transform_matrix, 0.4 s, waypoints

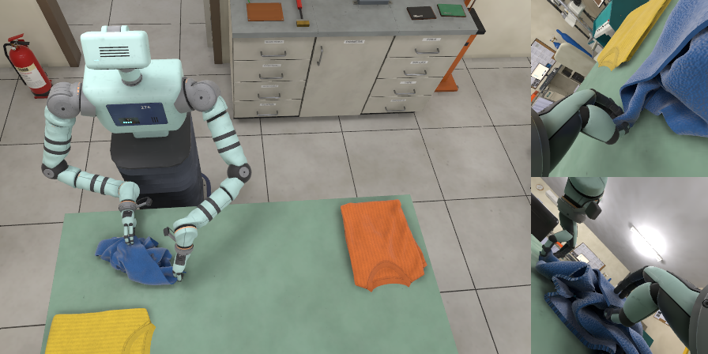R 440 -71 878, 82 4 -58, 57 3 82, 29, tips 13 19 104, 17 60 105, 3 60 105. L 560 106 841, 0 0 -100, -96 27 0, 7, tips 14 -35 101, 17 -52 104, 3 -56 103. Base. Camera 984 292 2289, -48 10 -87, 10 99 6
right matrix: -0.047 0.575 0.817 0.440 0.999 0.028 0.037 -0.071 -0.002 0.818 -0.575 0.878; gripper: 0.029; thumb: 0.013 0.019 0.104; index: 0.017 0.060 0.105; middle: 0.003 0.060 0.105
left matrix: -0.265 -0.964 -0.002 0.560 -0.964 0.265 0.003 0.106 -0.003 0.003 -1.000 0.841; gripper: 0.007; thumb: 0.014 -0.035 0.101; index: 0.017 -0.052 0.104; middle: 0.003 -0.056 0.103
base: 0.000 0.000 0.000

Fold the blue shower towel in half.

right matrix: -0.052 0.586 0.808 0.440 0.999 0.032 0.041 -0.071 -0.002 0.810 -0.587 0.878; gripper: 0.008; thumb: 0.013 0.030 0.102; index: 0.017 0.054 0.104; middle: 0.003 0.057 0.104
left matrix: -0.253 -0.967 -0.001 0.561 -0.967 0.253 0.002 0.105 -0.002 0.001 -1.000 0.841; gripper: 0.023; thumb: 0.012 -0.020 0.104; index: 0.017 -0.059 0.105; middle: 0.003 -0.060 0.105
